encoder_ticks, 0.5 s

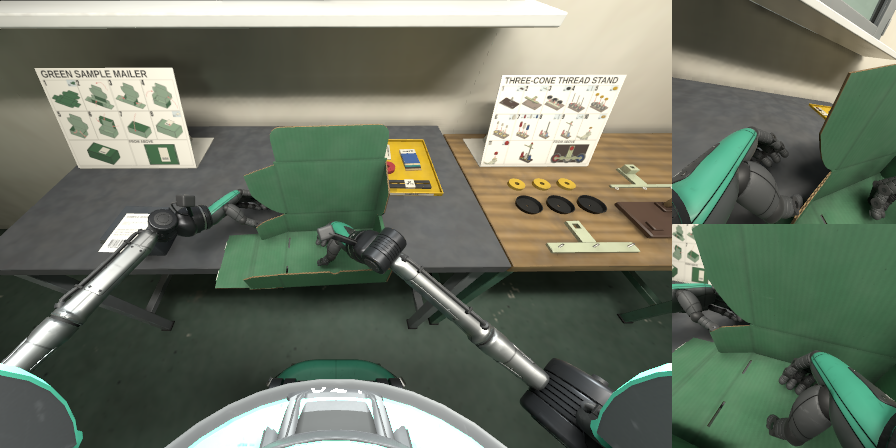R joints 15 25 -43 117 16 -60 61, 411 38 808, -6 53 -85, 100 5 -4, 44, tips 15 17 124, 21 76 125, 5 76 126, -12 74 120, -27 79 109. L joints 10 46 -16 95 101 -36 -1, 512 192 838, 4 -82 -57, -99 3 -10, 53, tips 15 -13 125, 21 -81 126, 4 -82 126, -13 -82 122, -28 -83 110. Torso joints 260. Base. Head 0 47. Camera 123 0 1305, 60 0 -80, 0 -100 0
2219,2328,1555,3379,2226,1360,2738,44,15,17,124,21,76,125,5,76,126,-12,74,120,-27,79,109,2163,2572,1862,3125,3196,1635,2031,53,15,-13,125,21,-81,126,4,-82,126,-13,-82,122,-28,-83,110,260,0,0,2048,2048,2582

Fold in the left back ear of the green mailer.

2214,2329,1555,3363,2240,1368,2736,44,15,17,124,21,76,125,5,75,126,-16,81,123,-27,79,109,2066,2496,1909,3135,3320,1639,2007,55,15,-11,124,21,-81,126,4,-82,126,-13,-82,122,-28,-83,110,260,0,0,2048,2048,2581
